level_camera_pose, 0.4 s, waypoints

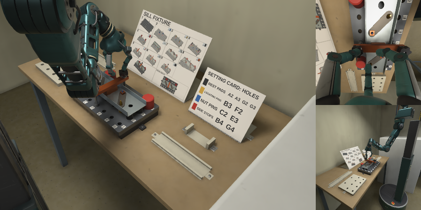R -163 598 915, 1 100 1, -96 1 -26, 45, tips 0 -31 153, 27 15 152, -27 15 152. Base. Camera 776, 1 66 76, 100 -1 0
R459650479501600501404501474045t500500500i500500500m500500500 B500500500

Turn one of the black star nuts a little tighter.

R466652485500600500402500479045
